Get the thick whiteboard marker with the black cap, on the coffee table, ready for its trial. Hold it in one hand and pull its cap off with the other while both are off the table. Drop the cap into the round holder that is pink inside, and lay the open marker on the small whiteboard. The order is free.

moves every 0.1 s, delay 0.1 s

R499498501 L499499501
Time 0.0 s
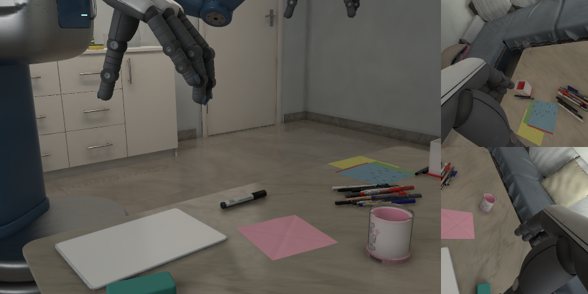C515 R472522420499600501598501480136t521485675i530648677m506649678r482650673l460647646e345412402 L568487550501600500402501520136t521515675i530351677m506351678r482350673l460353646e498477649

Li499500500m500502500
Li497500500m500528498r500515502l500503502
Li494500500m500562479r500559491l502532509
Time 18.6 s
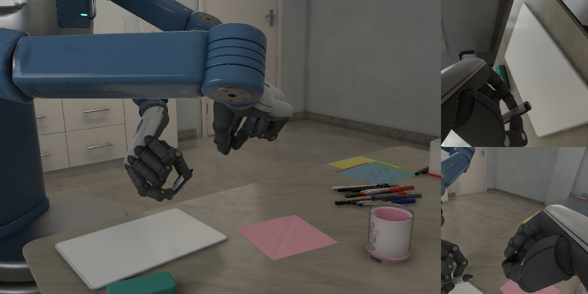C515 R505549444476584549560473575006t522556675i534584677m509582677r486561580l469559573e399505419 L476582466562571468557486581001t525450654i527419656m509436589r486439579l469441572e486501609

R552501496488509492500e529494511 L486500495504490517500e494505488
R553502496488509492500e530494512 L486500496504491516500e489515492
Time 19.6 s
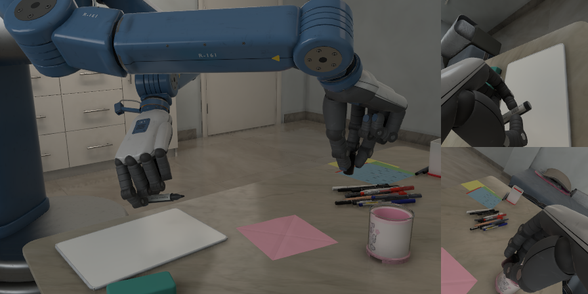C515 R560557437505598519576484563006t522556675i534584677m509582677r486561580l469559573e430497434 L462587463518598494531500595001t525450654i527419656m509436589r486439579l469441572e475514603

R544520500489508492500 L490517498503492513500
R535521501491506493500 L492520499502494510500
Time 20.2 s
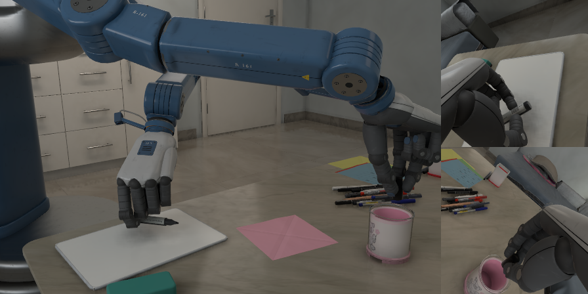C515 R579569435515599505580485557006t522556675i534585677m509582677r486561580l469559573e447493449 L457598462500600500521500598001t525450654i527419656m509436589r486439579l469441572e469520599

hold
L499498501
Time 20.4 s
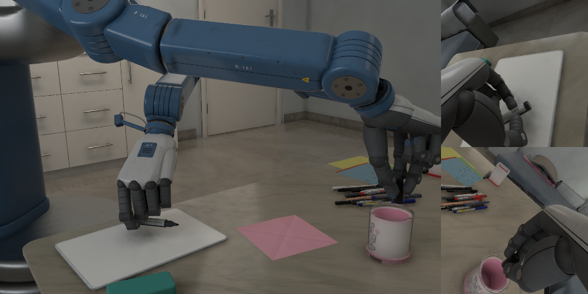C515 R579569435515599505580485557006t522556675i534585677m509582677r486561580l469559573e447493450 L457599462500600500521500598001t525450654i527419656m509436589r486439579l469441572e468520599

hold
R498499502t502523491i498488496m499487494 Lt503483492i503517490
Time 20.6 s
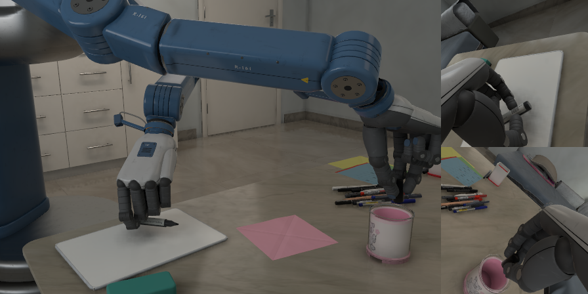C515 R579569435515599504580485557006t522556675i534585677m509582677r486561580l469559573e447493449 L457599462501600499521500598001t525450654i527419656m509436589r486439579l469441572e468520599

R496500502t501519493i498490497m499489495 L500500500500499500500t503486494i502515492
R494501501t501516494i498492497m499491495 L500501500t503487495i501513493
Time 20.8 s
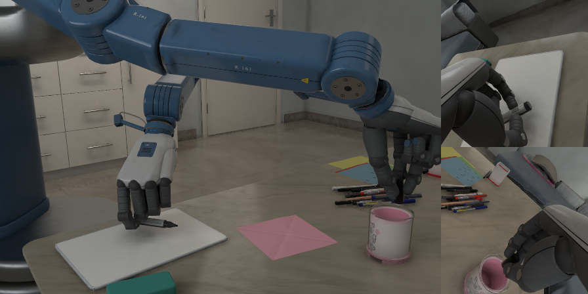C515 R579570435515599504580485558007t522555675i534585677m509582677r486561580l469559573e447493450 L457599462501600499521500598001t525450654i529419656m509436589r486439579l469441572e468520599

R493502501t500514495m499492496 L499501501t502489495i499512493
R493503501500501499500t500512496i499493498m499493497 L499501501500500500500t502490496i501511495
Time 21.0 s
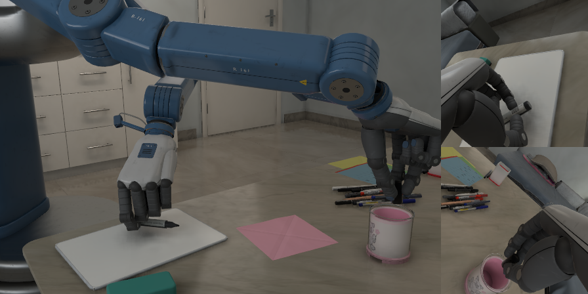C515 R578570435515599504580485558007t522555675i534585677m509582677r486561580l469559573e446494449 L457599462500600500520500598001t526450655i527419656m509436589r486439579l469441572e468521599

R493503502i499494498 L499501501i501510495
R493502500t500511496m500494497 L500501500
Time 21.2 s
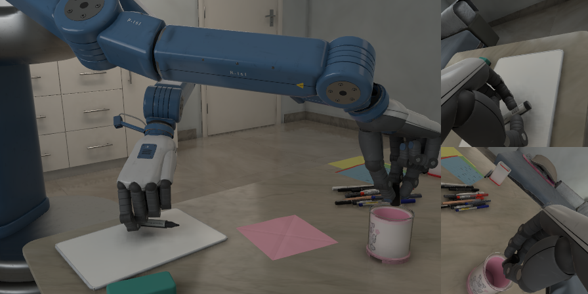C515 R577571436516599504581485557007t522555675i534585677m508582677r486561580l469559573e444496448 L457600462500600500520500598002t526451655i526419656m509436589r486439579l469441572e468521599

R494501501t500511497 L499500500t501490496i502509495
R495502502t500510497 L499501501t501491496i502509496
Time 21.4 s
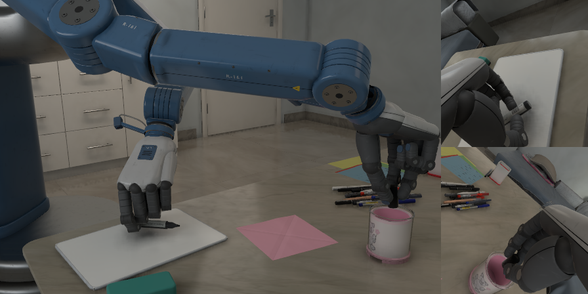C515 R576572435516599504581484557007t522555675i534585677m508582677r486561580l469559573e442498447 L457600462500600500520500598002t526451655i526419656m509436589r486439579l469441572e468521599

L499503501
R498498501i499495499 L500505501
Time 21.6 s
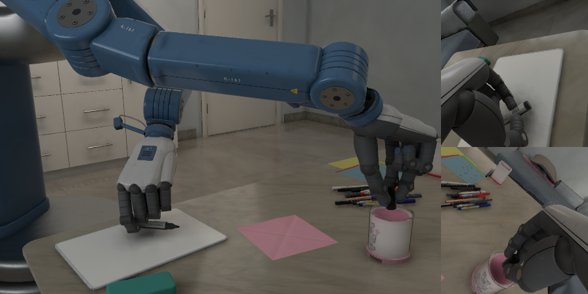C515 R576573436516599504581484557008t522554676i534584677m508582677r486561580l469559573e441499446 L457601462500600500520500598002t526451655i526419656m509436589r486439579l469441572e467521599

Rm500495498 L500505501
L499504501
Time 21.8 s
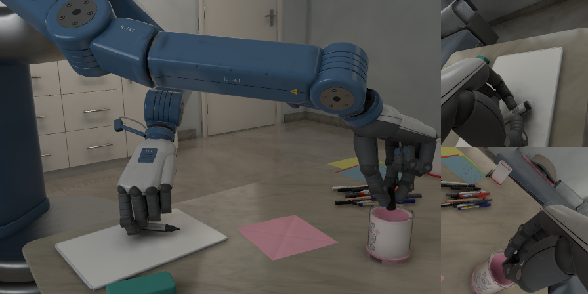C515 R576573436516599504581484557008t522554676i534585677m508582677r486561580l469559573e441499446 L457602462500600500520500598002t526451655i526419657m509436589r486439579l469441572e467521598

L499504501
L499505501
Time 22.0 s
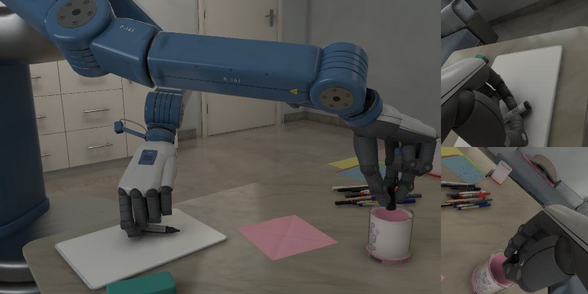C515 R576573436516599504581484557008t522554676i534585678m509582677r486561580l469559573e441499446 L457603462500600500520500598002t526451655i526419657m509436589r486439579l469441572e467522598

L499498501
hold
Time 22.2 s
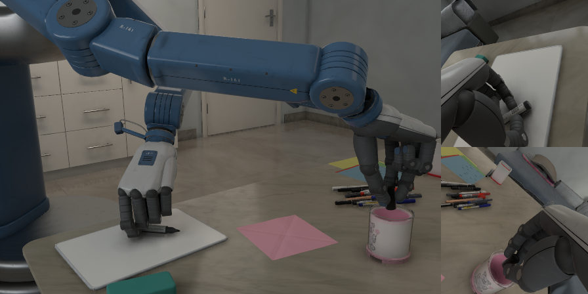C515 R576573436516599504581484557008t522554676i534585678m509582677r486561580l469559573e441499446 L457603462500600499520500598002t526451654i526419656m509436589r486439579l469441572e466522598

hold
hold
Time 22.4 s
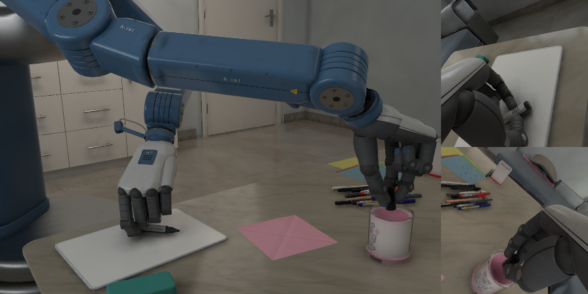C515 R576573436516599504581484557008t522554676i534585678m509582677r486561580l469559573e441499446 L457603462500600500520500598002t526451655i526419656m509436589r486439579l469441572e467522598

hold
hold
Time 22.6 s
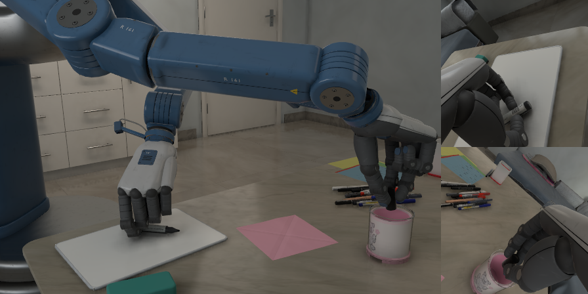C515 R576573436516599504581484557008t522554676i534585678m509582677r486561580l469559573e441499446 L457603462500600500520500598002t526451655i526419656m509436589r486439579l469441572e467522598

Rt500506498i499497499m500497499 Lt500495498i500505498
Rt500501500i500499500m500499500 Lt500499500i500501500
Rt500499500i500501500m500501500 Lt500501500i500499500
